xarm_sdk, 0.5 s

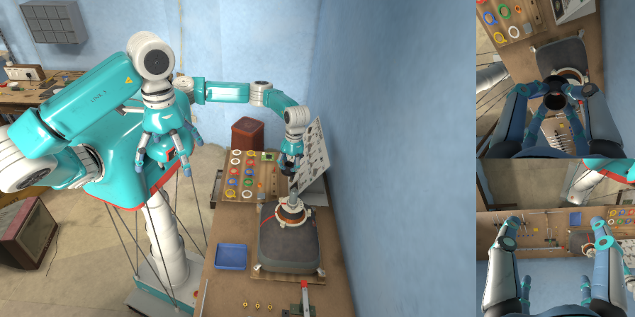R 365 -245 1418, 0 0 -100, 48 88 0, 126, tips 0 -73 123, 72 0 123, 0 72 123, -72 0 123. L 531 191 1100, -2 0 -100, 67 74 -1, 29, tips 0 21 123, 21 0 122, 0 -22 122, -21 0 122. Base. Camera 706 -630 1806, -33 70 -63, 91 42 -1
right.set_servo_cartesian([364.9, -245.2, 1418.1, 179.7, 0.1, 151.5])
right.set_gripper_position(850)
right.move_thumb(0.0, -72.6, 123.2)
right.move_index(72.4, 0.0, 123.3)
right.move_middle(0.0, 72.4, 123.3)
right.move_ring(-72.4, 0.0, 123.3)
left.set_servo_cartesian([531.3, 191.3, 1100.1, -179.4, -0.7, 137.6])
left.set_gripper_position(194)
left.move_thumb(0.0, 20.7, 122.5)
left.move_index(21.4, 0.0, 121.7)
left.move_middle(0.0, -21.5, 122.5)
left.move_ring(-21.1, 0.0, 121.7)
base.move(0.0, 0.0, 0.0)

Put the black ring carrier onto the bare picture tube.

right.set_servo_cartesian([365.1, -245.3, 1418.0, 179.7, 0.0, 151.5])
left.set_servo_cartesian([575.0, 128.0, 1096.3, -179.6, -0.5, 137.7])
left.set_gripper_position(95)
left.move_thumb(0.0, 1.8, 112.6)
left.move_index(-2.5, 0.0, 108.8)
left.move_middle(0.0, 6.4, 106.6)
left.move_ring(2.7, 0.0, 108.8)
